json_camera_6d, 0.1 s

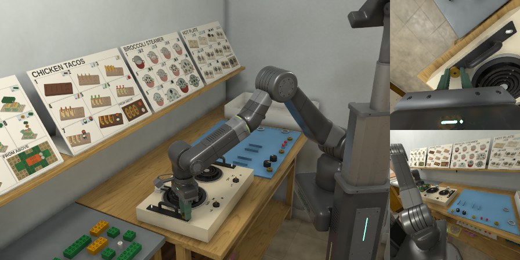R -32 283 1246, 4 92 39, -46 -33 82, 24. Base. Camera 830, -3 -92 -39
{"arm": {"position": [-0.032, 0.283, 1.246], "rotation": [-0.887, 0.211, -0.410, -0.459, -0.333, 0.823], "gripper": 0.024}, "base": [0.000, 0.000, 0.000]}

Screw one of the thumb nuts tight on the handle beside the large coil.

{"arm": {"position": [-0.032, 0.282, 1.246], "rotation": [-0.999, 0.030, 0.025, 0.011, -0.393, 0.919], "gripper": 0.000}, "base": [0.000, 0.000, 0.000]}
